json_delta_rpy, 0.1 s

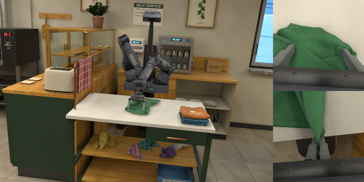R 291 -62 815, 0 0 -100, -1 -100 0, 5. L 710 -29 800, 51 -6 -86, -11 -99 0, 110. Base. Camera 2509 166 1452, -96 -11 -27, -13 99 6

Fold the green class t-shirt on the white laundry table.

{"right": {"position": {"x": 2.0, "y": -4.7, "z": 3.0}, "grip": 0.06}}
